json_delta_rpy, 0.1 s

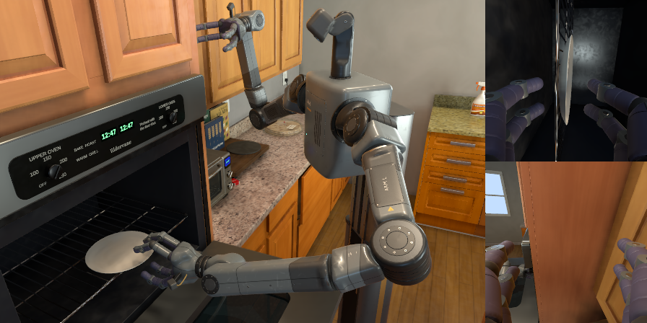R 421 -315 816, 78 61 -16, 63 -77 9, 151, tips 22 -87 176, 22 87 176, -22 87 176, -22 -87 176. L 696 171 275, 82 -56 -11, 9 -6 99, 65, tips 22 41 176, 22 -44 175, -22 -44 176, -22 39 176. Camera 575 1078 956, -17 -90 -41, -98 20 -4

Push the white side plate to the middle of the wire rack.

{"right": {"position": {"x": -0.1, "y": -0.1, "z": 0.0}}, "left": {"position": {"x": -8.3, "y": 5.4, "z": 4.9}, "rotation": {"roll": 0.2, "pitch": 0.5, "yaw": 0.5}, "grip": 0.70, "thumb": {"thumb_x": 0.0, "thumb_y": 5.6, "thumb_z": 0.2}, "index": {"index_x": 0.0, "index_y": -4.6, "index_z": -0.7}, "middle": {"middle_x": 0.0, "middle_y": -3.7, "middle_z": 0.1}, "ring": {"ring_x": 0.0, "ring_y": 4.7, "ring_z": 0.2}}}
